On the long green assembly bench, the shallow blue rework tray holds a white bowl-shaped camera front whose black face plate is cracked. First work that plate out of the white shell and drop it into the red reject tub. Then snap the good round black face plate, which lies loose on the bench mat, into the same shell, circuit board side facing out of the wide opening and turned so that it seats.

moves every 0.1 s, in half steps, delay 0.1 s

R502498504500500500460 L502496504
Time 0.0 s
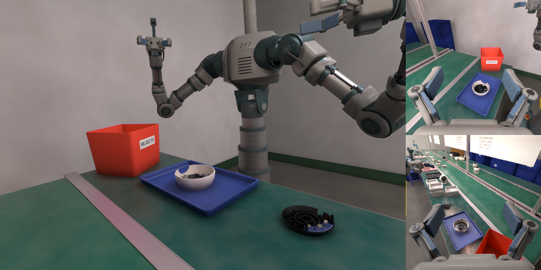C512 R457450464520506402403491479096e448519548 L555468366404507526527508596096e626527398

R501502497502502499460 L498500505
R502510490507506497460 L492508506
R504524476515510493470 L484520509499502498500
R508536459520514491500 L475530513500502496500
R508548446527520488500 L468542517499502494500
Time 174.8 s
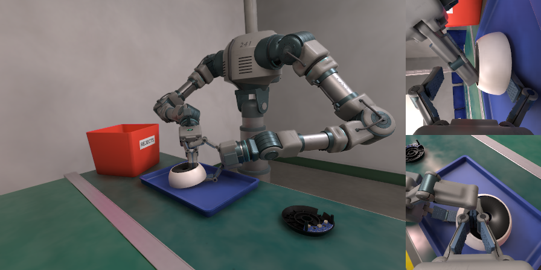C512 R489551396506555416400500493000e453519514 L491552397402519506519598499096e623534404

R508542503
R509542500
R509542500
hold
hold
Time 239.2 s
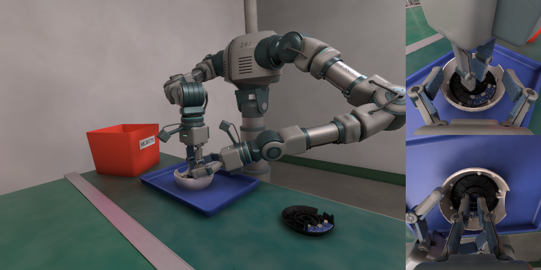C512 R491558393499600500437499578000e475497471 L492554393405528511512500599096e620519386

R499500498 L499500498500500500500
hold
L500500500
hold
hold
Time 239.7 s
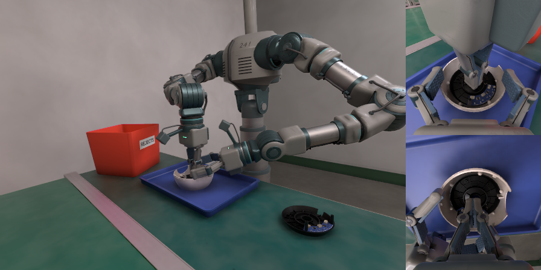C512 R491558393499600501437499578000e475497471 L491554392404527511512499599096e621519386

R496496506500494500513 L502506505
R491496509500488500500 L502510505498500496500
R484498509499480498500 L505518506499502494500
R480498509499474498500 L506524508499502492500
R478498510499472498500 L508528507
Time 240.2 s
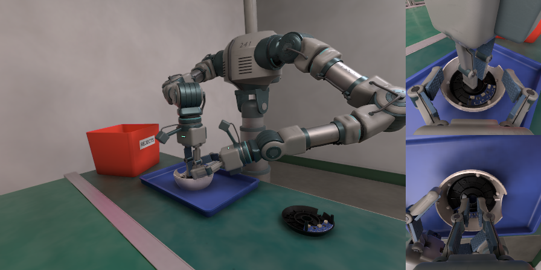C512 R488558394500600500429499570013e472497472 L491554392405528512512500599096e620519386

R478498510499474498500 L508530507499502492500
R484498507500478500500
R486498504500484500500 L508530507
hold
R498498501500498500500
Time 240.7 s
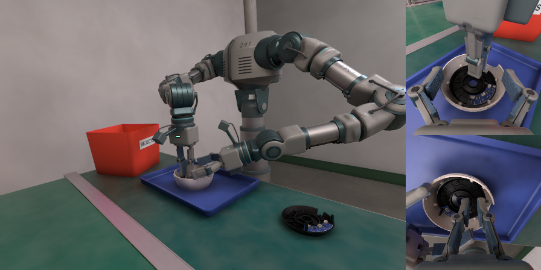C512 R484558396500600500416500555013e470496474 L491554392405528512512500599096e620519385

hold
hold
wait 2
R497498499
hold
hold
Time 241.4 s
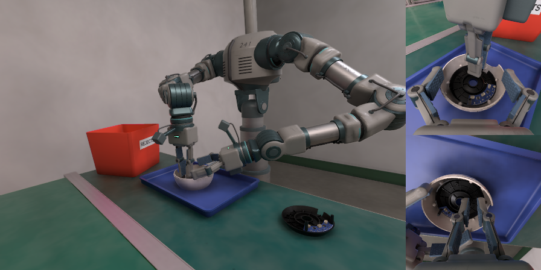C512 R484558395500600500416500554013e470496474 L491554392405528512512500599096e620519385

hold
R498504501500500500487
R496508500
R496510502
R498508501
R498508501
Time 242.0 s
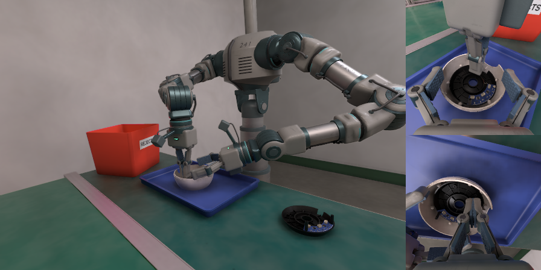C512 R483560395500600500416500554000e470497474 L491554392405528512512500599096e620519385

R498506501
hold
hold
R497500503
R495498504 L510530507
R494498505
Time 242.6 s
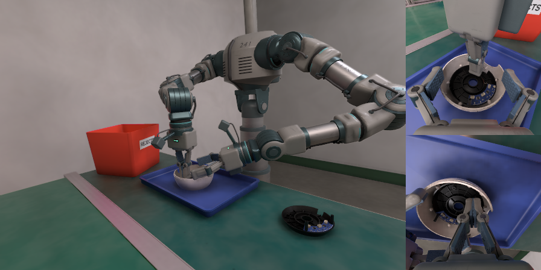C512 R483561396500600500416500554000e470497474 L491554392405528512512500599096e620518385

R495498504
R495500504
R494500505
R494500505500500500500
hold
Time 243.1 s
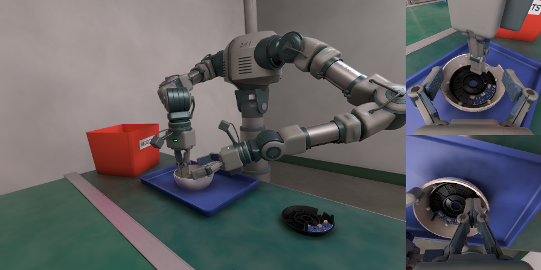C512 R482560396500600500416500554000e469498475 L491554392405528512512500599096e620518385

hold
R495500502 L511532506
R493498503 L513534505
R492498506 L513534505498500490500
R490498507
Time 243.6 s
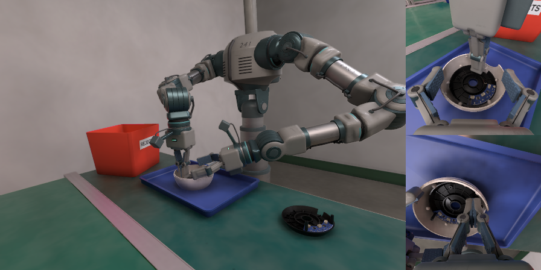C512 R482560396501600499416501554000e468498475 L491554392405528512512500599096e620519385

hold
hold
R490500507 L515538504
R488500508 L514542502
R484500509 L516542501
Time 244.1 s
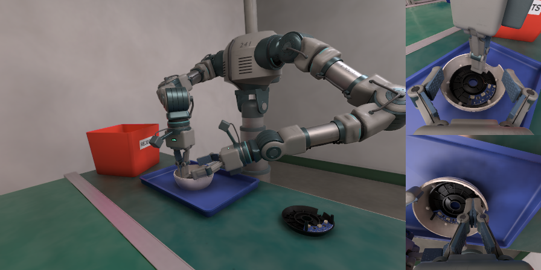C512 R482560396501600499416501554000e468498476 L491554392405528512512500599096e620518385

R483500510 L518544501
R479500512 L520544500
R477502513 L522546499
R475502513
hold
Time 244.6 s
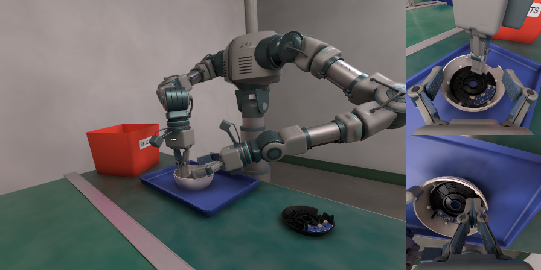C512 R482560397502600498416503553000e467498476 L491554392404526512512500599096e620517384

hold
R483502510 L516544501
R489500505 L513540505
R496498502 L510536507
R503496497 L508530507
R508492494502502504500 L508524507
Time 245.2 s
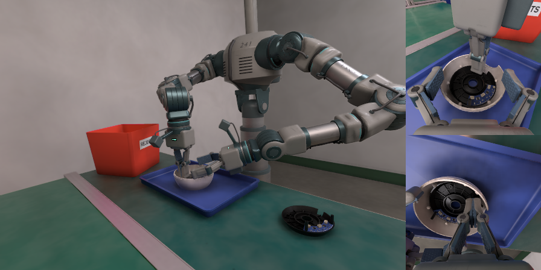C512 R482560396501600499416501554000e469497475 L491554393405528512512500599096e620519386

R516488493501506502500 L508516507
R524490491500518500500
R533492490500528500500
R531496490500528500500
R523498492500522500500
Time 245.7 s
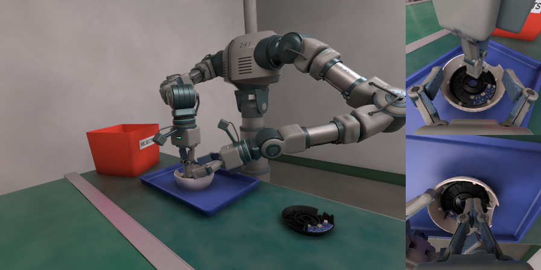C512 R487558394500600500425500566000e473497472 L492554393405530512512500599096e621520387

R512500497500514500500
hold
hold
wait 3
R502498504
hold
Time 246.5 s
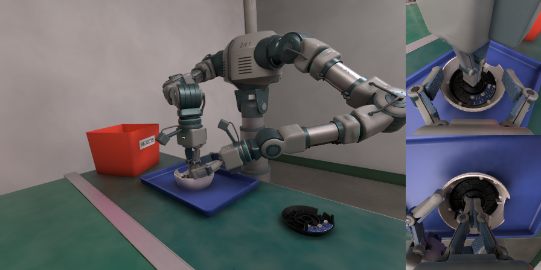C512 R490559393500600500431500572000e474497471 L492554393405530512512500599096e621520387

hold
hold
R499500503500506500540 L507520506
R500500504500512500540 L507522506
R500500504500510500540 L507526506
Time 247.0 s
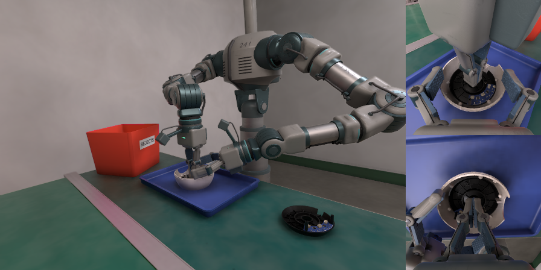C512 R490559393500600500434500575012e474497472 L492554393405530512512500599096e621520387

R501502502500504500538 L507530506
R500504500
R500506500
R498508501
R498510501
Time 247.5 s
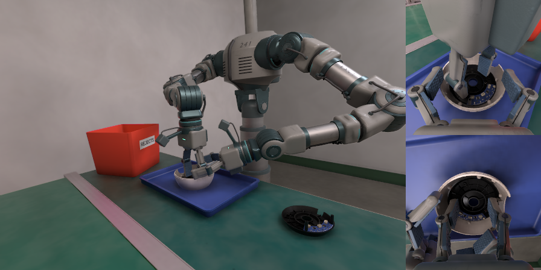C512 R490561393500600500435500576050e474498471 L492554393405529512512500599096e621520387

R500508500
R501506502
hold
hold
R498502501500500500460
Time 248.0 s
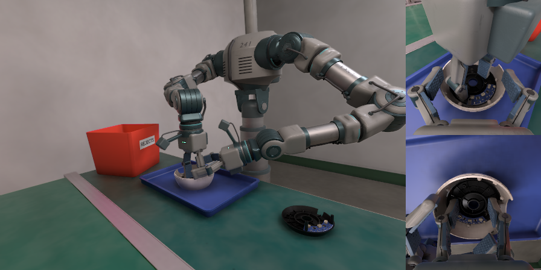C512 R490562393500600500435500576050e475499472 L492554393405529512512500599096e621520387

R499502503500500500490
R501502502500500500490
R501502502500500500460
R501504502502500499490
R501504502502500499490
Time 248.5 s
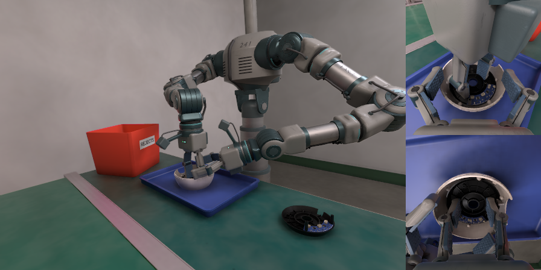C512 R490562393500600499435500576043e475499472 L492554393405529512512500599096e621520387

R501506502500500500490
R501506502500496500500
R501508502500492500500
R501508502500488500500
R501508502502484499500
R499508503502480499500
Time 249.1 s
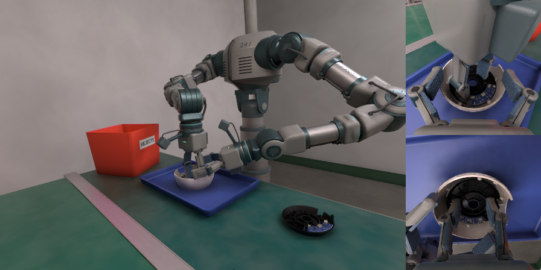C512 R490562393500600499433500574043e475499471 L492554393405529511512500599096e621520387

R499508503500480500500
hold
hold
R499512503502498499500
R499516503502502499500
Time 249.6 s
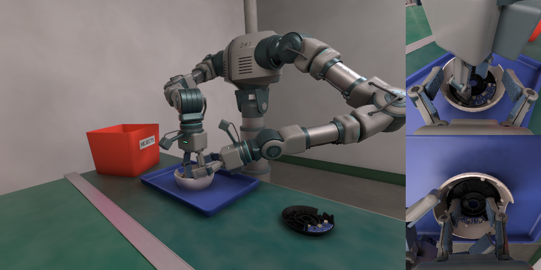C512 R490562393500600499427500568043e475498471 L492554393405529511512500599096e621520387

R498518501500508500500
R498520501500512500500
R498520501502516499500
R498520501502516499500
R499520503502516499500
